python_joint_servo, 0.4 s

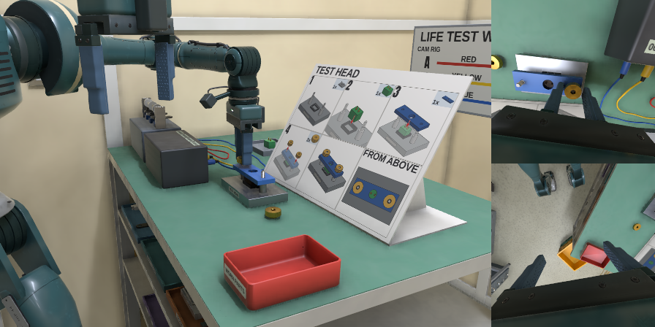R joints 104 6 -78 84 -77 104 -99, 415 42 1109, 0 0 -100, 0 100 0, 110. L joints -14 87 11 112 86 -88 67, 352 447 921, 0 0 -100, -71 70 0, 35. Torso joints 384. Base. Camera 776 -362 1178, -44 85 -29, 89 46 -1
right.servo_j([1.816, 0.102, -1.365, 1.464, -1.346, 1.819, -1.726])
right.gripper.move(0.110)
left.servo_j([-0.252, 1.515, 0.192, 1.957, 1.499, -1.532, 1.166])
left.gripper.move(0.035)
torso.move(0.384)
base.move(0.000, 0.000, 0.000)

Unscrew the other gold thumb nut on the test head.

left.servo_j([-0.310, 1.532, 0.237, 1.954, 1.512, -1.516, 0.190])
